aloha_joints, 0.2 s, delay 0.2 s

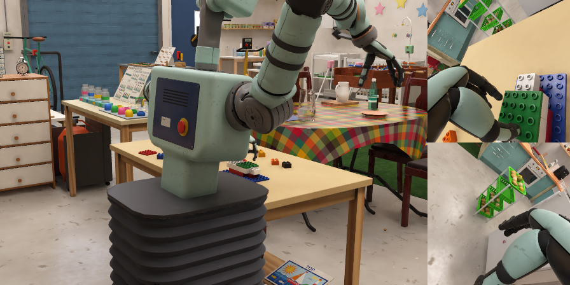R joints 28 147 2 126 136 -72 85, 372 -310 434, 0 0 -100, 91 -42 0, 81, tips 13 -10 103, 18 89 104, 3 90 105. L joints 32 82 -43 96 115 -45 -23, 476 382 77, 0 0 -100, -74 68 0, 25, tips 13 -13 105, 13 -66 105, 5 -36 62. Torso joints 249. Base. Camera -731 -1192 563, 54 81 -21, 83 -55 0
[0.566, 1.432, -0.749, 1.672, 2.005, -0.792, -0.395, 0.31, 0.013, -0.013, 0.105, 0.013, -0.066, 0.105, 0.005, -0.036, 0.062, 0.490, 2.562, 0.042, 2.195, 2.382, -1.250, 1.490, 1.00, 0.013, -0.010, 0.103, 0.018, 0.089, 0.104, 0.003, 0.090, 0.105, 0.249, 0.000, 0.000, 0.000]

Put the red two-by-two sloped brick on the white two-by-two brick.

[0.625, 1.472, -0.806, 1.659, 1.797, -0.710, -0.029, 0.44, 0.013, -0.006, 0.104, 0.013, -0.072, 0.105, 0.005, -0.036, 0.063, 0.489, 2.562, 0.043, 2.196, 2.381, -1.249, 1.491, 1.00, 0.013, -0.010, 0.103, 0.018, 0.089, 0.104, 0.003, 0.090, 0.105, 0.249, 0.000, 0.000, 0.000]
